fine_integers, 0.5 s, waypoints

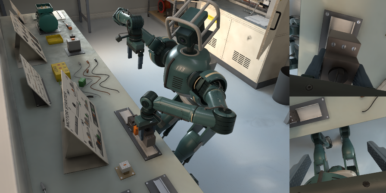R 300 -99 279, 0 -1 -100, 0 -100 1, 110. L 393 234 79, 0 0 -100, 100 0 0, 45. Base. Camera 825 958 929, -39 -70 -60, -89 46 5
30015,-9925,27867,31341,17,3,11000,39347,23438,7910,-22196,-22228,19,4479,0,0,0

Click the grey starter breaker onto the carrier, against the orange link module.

29996,-9937,27865,31338,19,8,11000,39373,23473,6387,-22232,-22205,10,3482,3,5,0
